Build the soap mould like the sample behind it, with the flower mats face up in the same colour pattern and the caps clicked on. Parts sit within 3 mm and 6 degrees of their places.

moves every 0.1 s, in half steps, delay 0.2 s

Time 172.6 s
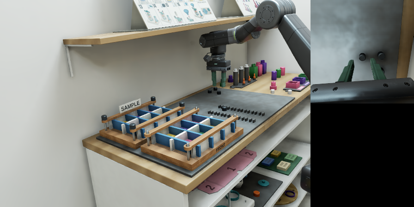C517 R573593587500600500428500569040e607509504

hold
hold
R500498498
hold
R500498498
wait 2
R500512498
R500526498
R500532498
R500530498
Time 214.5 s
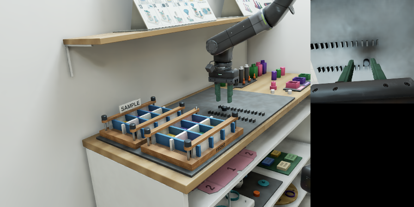C517 R564592522500600499427501568040e615484463

R502500506502502500500
hold
hold
hold
R502500498
R502502498
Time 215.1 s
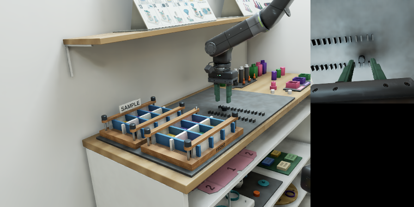C517 R564593524500600500428500569040e614484465

R502512498
R502522498
R502530498
R502534498
R502526498
R502516498
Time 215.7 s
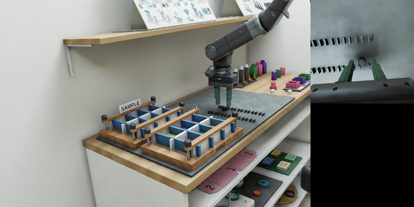C517 R564598524500600500428500569040e611486467

hold
hold
R502500500500500500460
hold
hold
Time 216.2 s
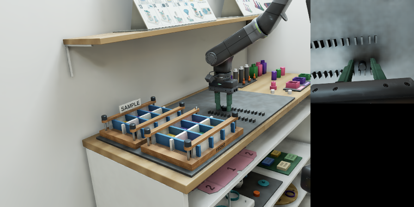C517 R564602524500600500428500569040e610486467

R502498498
hold
hold
R502496498
R502484498
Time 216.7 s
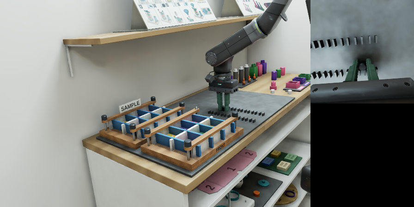C517 R564602524500600500428500569019e610486467

R500472498
R496462494
R489454487
R470452468
R450454450
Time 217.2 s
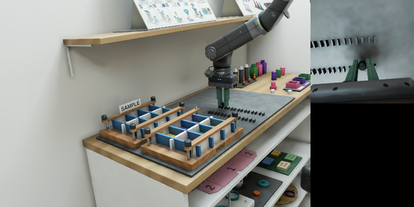C517 R563594523500600500428500569019e613484464

R437460437
R431466428
R430470426
R430472426
R433478433
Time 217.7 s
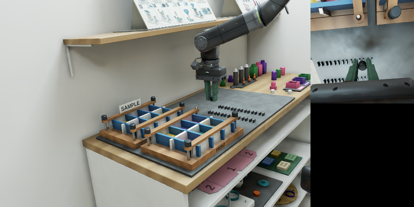C517 R545583505501600501428500569019e611483456

R443484439
R457490455498500502500
R472496470
R487504485
R496510496
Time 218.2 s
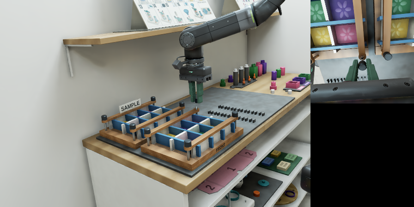C517 R531580491500600500428500569019e606485451

R502508500
hold
hold
hold
hold
hold
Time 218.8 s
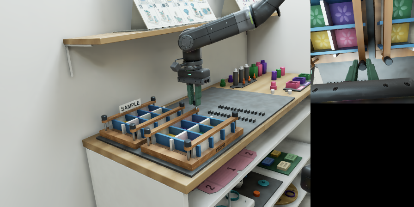C517 R530581490500600500428500569019e605485451

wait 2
R504502498
R504506498
R502508500
R502510500
R502512500
R502512500
hold
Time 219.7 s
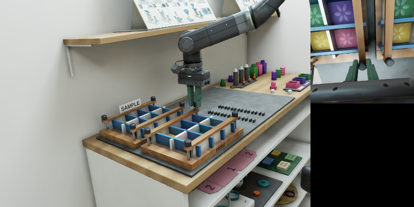C517 R530584490500600500428500569019e604485451

R502502498
hold
hold
R502500498500500500511
hold
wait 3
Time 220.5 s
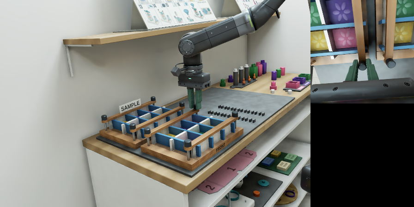C517 R530585490500600500428500569019e604486451

R502498500
R504492502
R506482504
R508478505
R508482505
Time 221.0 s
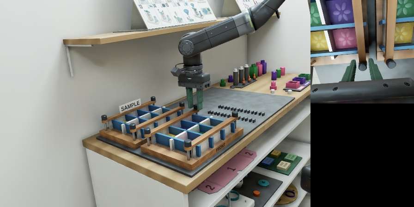C517 R531584491500600500428500569030e604485451

R506488504
hold
hold
R502498498500500500470
hold
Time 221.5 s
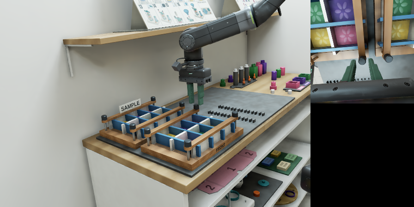C517 R532581492500600500428500569030e606485451

hold
hold
hold
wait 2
R502502500
R502508500
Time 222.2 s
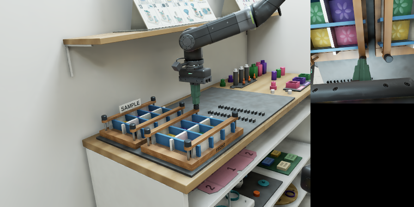C517 R532581491500600500428500569000e606485451

R502516500
R502524500
R502530500
R502530500
R502532500
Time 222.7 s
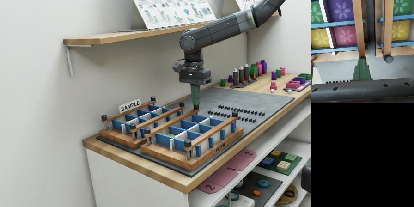C517 R532582492499600500428499569000e605485451

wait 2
R502512500
R504496500
R508486501
R516480501500502500500
R538474503500504502500
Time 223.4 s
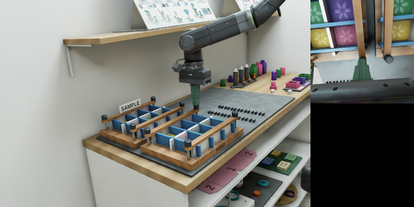C517 R532582492500600500428500569000e606485451

R558468507500508502540
R577462510500510500540
R587460513500512498540
R593460513500512500540
R593462511500512500540
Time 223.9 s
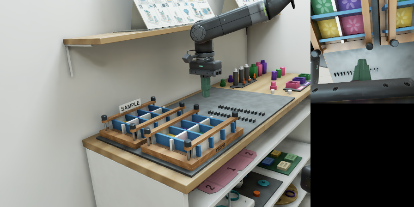C517 R546573493500600500433500574000e621479448

R589464511500512500540
R581466510500512498534
R565472509500510498500
R550480508500506500500
R532488505500504498500
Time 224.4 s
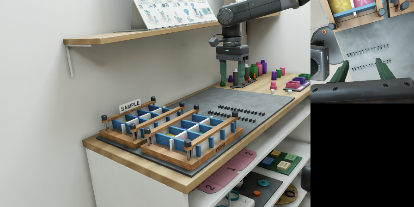C517 R570563497500600500442500581070e640475442

R518494501
hold
hold
hold
hold
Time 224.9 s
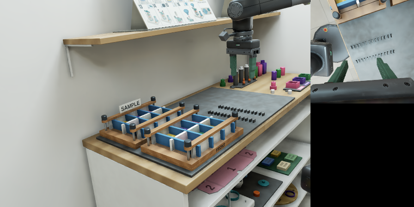C517 R576561498500600500444500583070e643475441

hold
R500500500
hold
hold
hold
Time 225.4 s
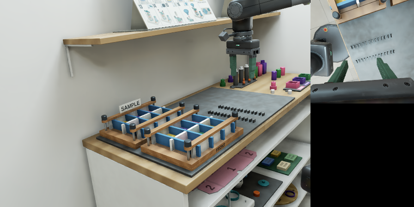C517 R576561498500600500444500583070e643475441

hold
hold
hold
hold
hold
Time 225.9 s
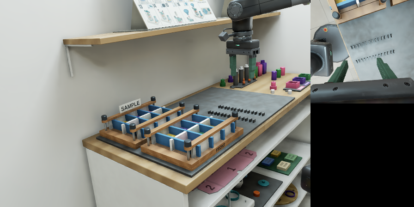C517 R576561498500600500444500583070e643475441

done
